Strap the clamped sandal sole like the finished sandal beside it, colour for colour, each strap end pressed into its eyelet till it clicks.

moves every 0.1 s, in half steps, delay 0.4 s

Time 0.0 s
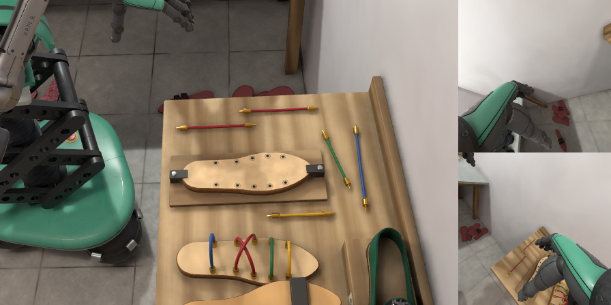C557 R460664419500600500593500536096t515488623i521606624m504606625r487607622l472604602e394671364 L464673518499600500407499463096t515512623i521394624m504394625r487393622l472396602e392653574

hold
R497492499e509502499 L497490499e514516500
R494476499e522496497 L496472498502500499500e533534494
R496460498501500497500e527484496 L496458498e541538486
R499456498e521472495 L499458498499500498500e537534477
R500468500500500500500e518476497 L500472500e536540475
R504488502500500503500e518490502 L504492502e527542476
Re514502502 L505506504500500503500e520530486
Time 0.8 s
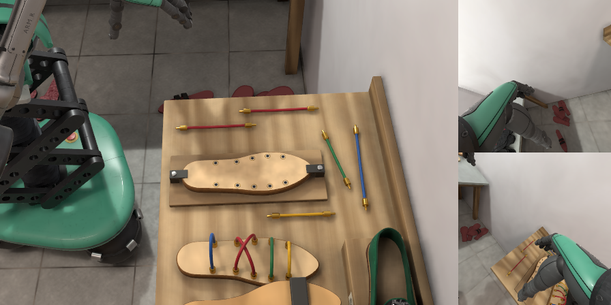C557 R460659419501600500593499536096t515488623i521606624m504606625r487607622l472604602e397670363 L463667518500600501407500463096t515512623i521394624m504394625r487393622l472396602e397658572

R507504503 L507504503e507508493
hold
hold
hold
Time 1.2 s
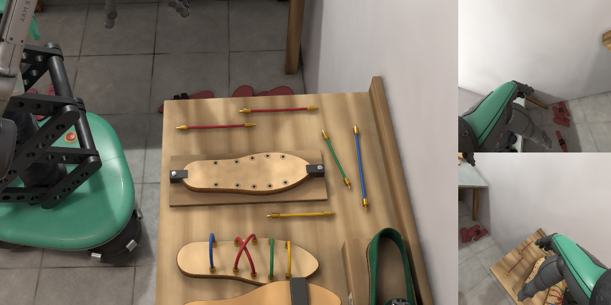C557 R460656419500600500593500536096t515488623i521606624m504606625r487607622l472604602e400667363 L464665518499600500407499463096t515512623i521394624m504394625r487393622l472396602e402665568

B500499499
B500494497
L500500500 B501485493
B502476488
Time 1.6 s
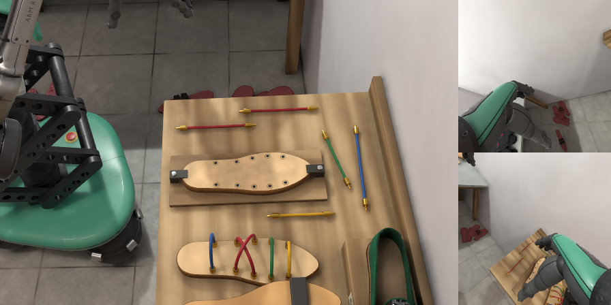C557 R460656420500600500593500536096t515488623i521606624m504606625r487607622l472604602e401668363 L464665518499600500407499463096t515512623i521394624m504394625r487393622l472396602e403665568

B503468483
B503461479
B503454476
B504448473
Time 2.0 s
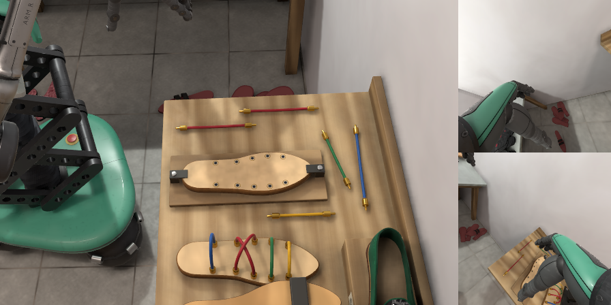C557 R461656412500600500594500534096t515488623i521606624m504606625r487607622l472604602e401668358 L467665510500600500406499465096t515512623i521394624m504394625r487393622l472396602e406665562

B504443470
B504439468
B504436466
B504435466
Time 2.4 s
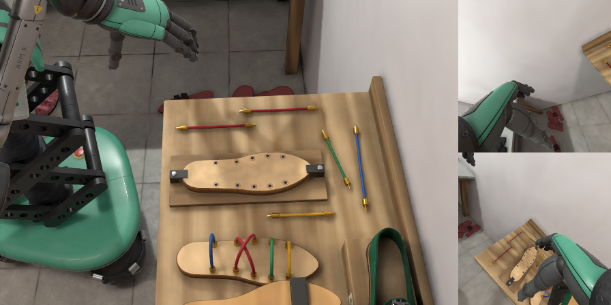C557 R464656390500600500596500528096t515488623i521606624m504606625r487607622l472604602e400668338 L476665488499600500404499471096t515512623i521394624m504394625r487393622l472396602e419665542

B504434465
B504435466
B504436466
B504439468
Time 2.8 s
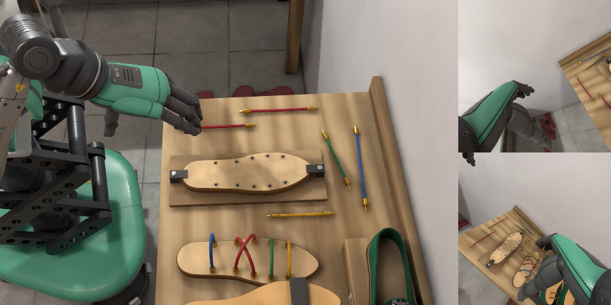C557 R466656355500600500598500519096t515488623i521606624m504606625r487607622l472604602e398668310 L487665452499600500402499480096t515512623i521394624m504394625r487393622l472396602e435665511

B504443470
B504449473
B503455476
B503461480
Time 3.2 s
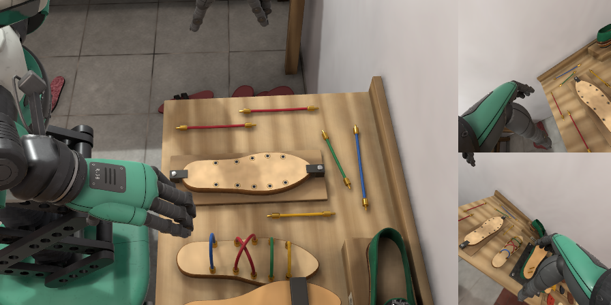C557 R465656320500600500600500510096t515488623i521606624m504606625r487607622l472604602e392668282 L494665414499600500401499489096t515512623i521394624m504394625r487393622l472396602e448665479

B502468483
B502476487
B501485492
R498496506
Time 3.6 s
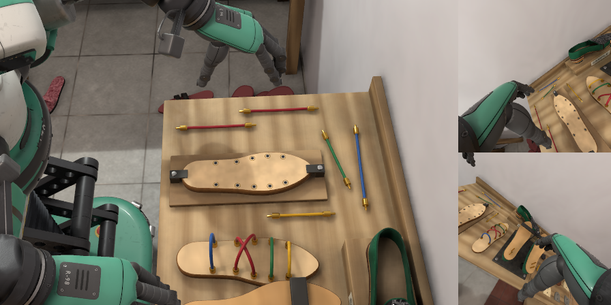C557 R461657295500600500600500503096t515488623i521606624m504606625r487607622l472604602e386668262 L497665387499600500400499496096t515512623i521394624m504394625r487393622l472396602e456665454

hold
hold
B500499500 E508501
E529503
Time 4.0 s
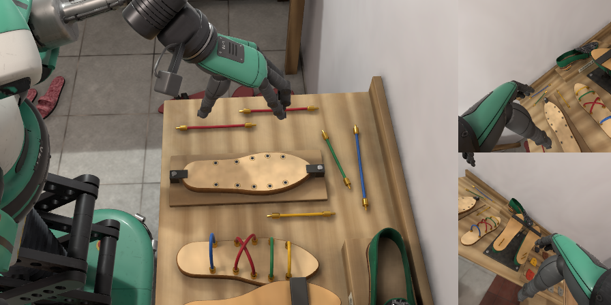C557 R460657285500600500600500500096t515488623i521606624m504606625r487607622l472604602e384668255 L498665376499600501400499499096t515512623i521394624m504394625r487393622l472396602e459665445

E562505
E597508
E626511
E643512
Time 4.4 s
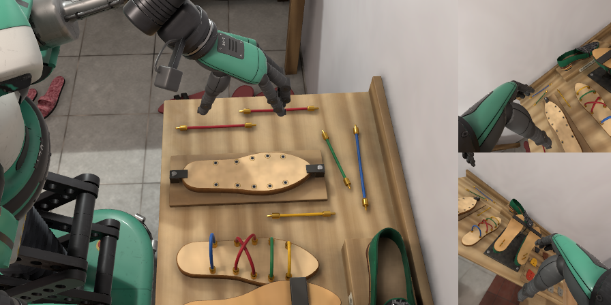C557 R459656286500600500600500500096t515488623i521606624m504606625r487607622l472604602e384668255 L498665377499600500400499499096t515512623i521394624m504394625r487393622l472396602e459665445

E645512
E631511
E603509
E566506
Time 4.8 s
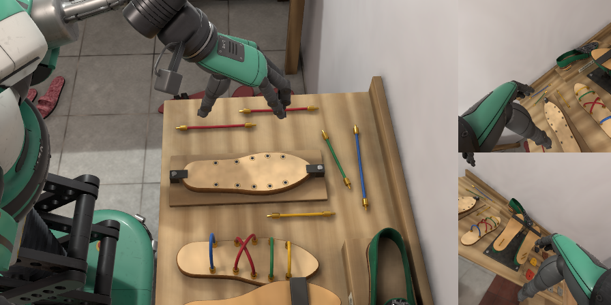C557 R459656286500600500600500500096t515488623i521606624m504606625r487607622l472604602e384668254 L498665377499600500400499499096t515512623i521394624m504394625r487393622l472396602e459665445

hold
hold
hold
R500500500
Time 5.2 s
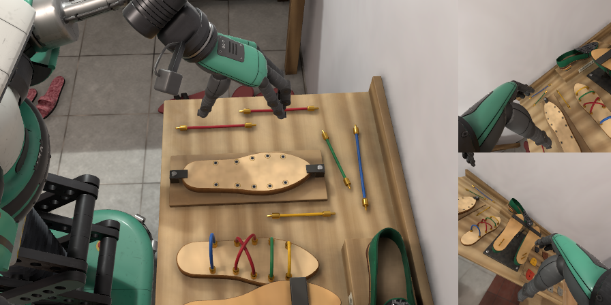C557 R459656286500600500600500500096t515488623i521606624m504606625r487607622l472604602e384668254 L498665377499600500400499499096t515512623i521394624m504394625r487393622l472396602e459665445

hold
hold
hold
R502498500502500498500
R508498500506500496500
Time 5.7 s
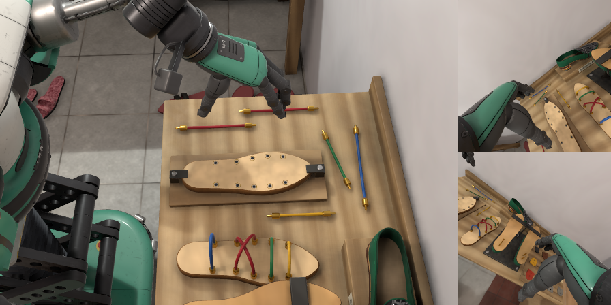C557 R460656286500600500600500500096t515488623i521606624m504606625r487607622l472604602e384668254 L498665377499600500400499499096t515512623i521394624m504394625r487393622l472396602e459665445

R520496498514500492500e514518496
R534492498520498488500e522526494
R546488500528498482500e534538492
R558482508532496480500e548546494
R572476518536494476500
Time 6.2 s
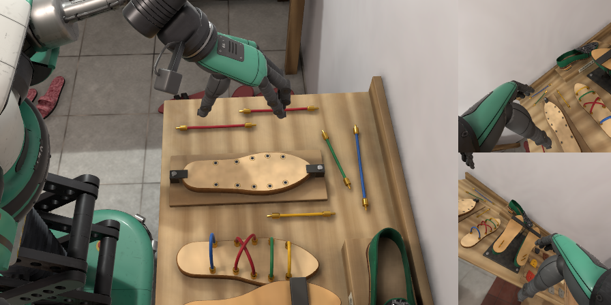C557 R461656286503600504600497500096t515488623i521606624m504606625r487607622l472604602e385670254 L498665377499600500400499499096t515512623i521394624m504394625r487393622l472396602e459665445

R584468531538492476500e574538504 Le500498502
R592460547540488476500e592534513
R598458569532482480500e600520521
R599490589516476490500e602506531
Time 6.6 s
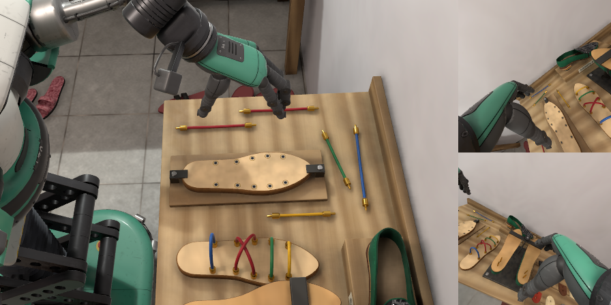C557 R475652288517594529598482501096t515488623i521606624m504606625r487607622l472604602e394677253 L498665377499600500400499499096t515512623i521394624m504394625r487393622l472396602e458665445

R593526605496468502500e600496539
R583550617482464508500e594486545
R569554622474464508500e588476551
R557552622468466506500e580468555
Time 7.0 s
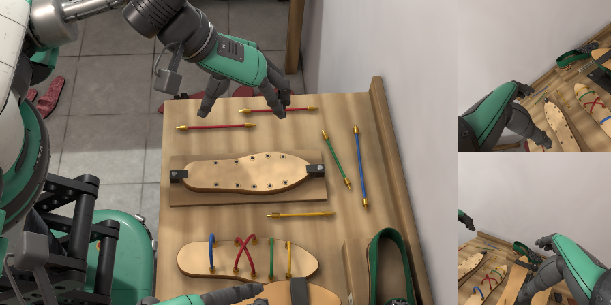C557 R493647301522585547596471507096t515488623i521606624m504606625r487607622l472604602e414682257 L498665377499600500400499499096t515512623i521394624m504394625r487393622l472396602e459665445

R545548618464468504500e572460558
R535544608462470502500e558456556
R525540594464474502500e548458554
R519532576468480500500e534460546
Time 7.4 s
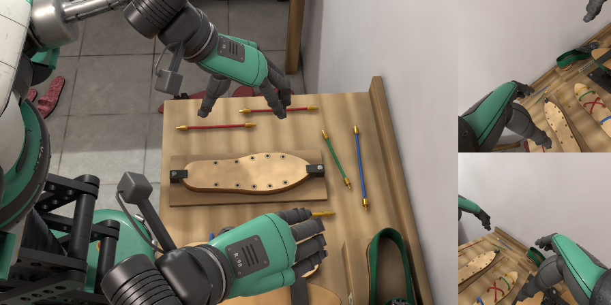C557 R507657324506593537592481535096t515488623i521606624m504606625r487607622l472604602e432678268 L498665377499600500400499499096t515512623i521394624m504394625r487393622l472396602e459665445

R514528560472484498500e526464540
R510520544476488498500e518470532
R506514530482492498500e514484524
R504508514e508494512
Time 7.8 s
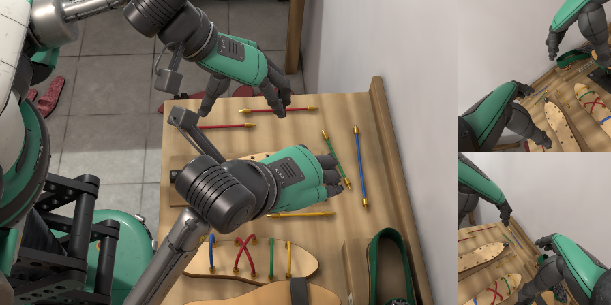C557 R514666344499599511583495556096t515488623i521606624m504606625r487607622l472604602e443669279 L498665377499600500400499499096t515512623i521394624m504394625r487393622l472396602e458665445

Re502496504
R500498500
hold
hold
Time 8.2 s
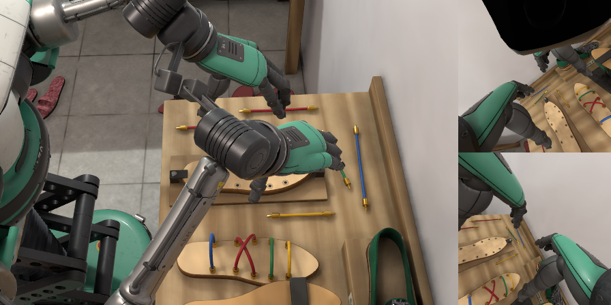C557 R515669349500600500580500560096t515488623i521606624m504606625r487607622l472604602e446665284 L498665377499600500400499499096t515512623i521394624m504394625r487393622l472396602e459665445

hold
Lm500502500
Li498500500m500519499r500511501l500502501
Li496500500m500544485r500542494l502524507
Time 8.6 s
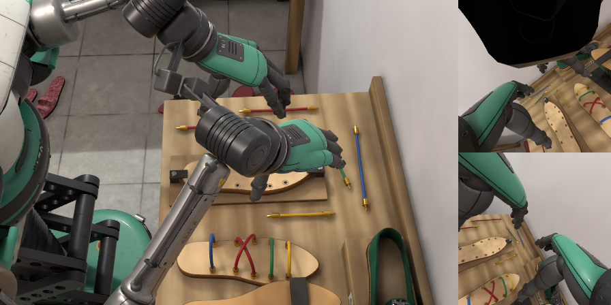C557 R515669350500600500580500560096t515488623i521606624m504606625r487607622l472604602e446664284 L498665377499600500400499499096t515512623i521394624m504394625r487393622l472396602e458665445

Li495500500m501555462r502563467l506554496
Lm502540457r503550448l507561468
Li498500500m502517469l505538455
Ll501511465
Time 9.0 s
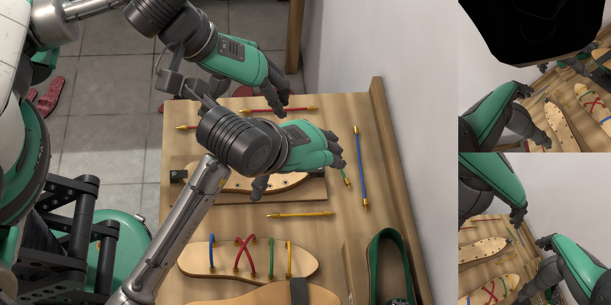C557 R515669350500600501580500560096t515488623i521606624m504606625r487607622l472604602e446665284 L498665377499600500400499499091t515512623i519394624m504417622r487410622l472403606e458665445

Lm500501494l500500486
Lm500500496r500500495l501500495
Rm500498500 Lm500500497l501499497
Ri498500500m500481499r500489501l500498501 Ll500499497
